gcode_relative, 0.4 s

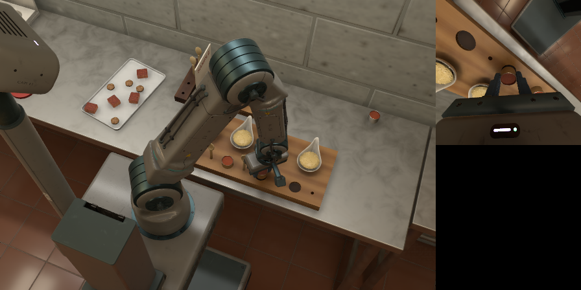R 306 -189 57, 12 11 -99, -71 70 -1, 34. Base. Camera -364 -349 1279, 49 22 -85, 39 -92 -1

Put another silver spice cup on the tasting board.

G91 G1 X0.0 Y0.1 Z-8.3 A0.0 B0.0 C0.0 S30.9
